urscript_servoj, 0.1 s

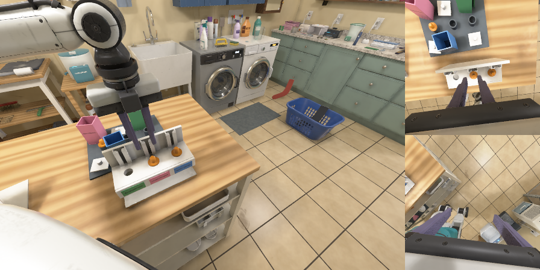R joints -15 137 43 104 -41 94 -139, 359 -256 323, 0 0 -100, 0 -100 0, 128. L joints 127 67 -110 122 109 -95 106, 358 288 170, 1 0 -100, 79 -62 1, 30. Torso joints 374. Head 23 43. Camera 146 32 468, 67 28 -68, 39 -92 0
servoj([-0.2585, 2.3978, 0.7500, 1.8196, -0.7145, 1.6466, -2.4269]) # right
rq_move(0) # right
servoj([2.2156, 1.1651, -1.9141, 2.1379, 1.9083, -1.6508, 1.8513]) # left
rq_move(195) # left
set_torso([0.374])
set_head([0.3980, 0.7517])

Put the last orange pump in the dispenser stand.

servoj([2.2727, 1.2460, -1.9599, 2.0744, 1.8959, -1.7129, 1.7153]) # left
set_head([0.3992, 0.7515])
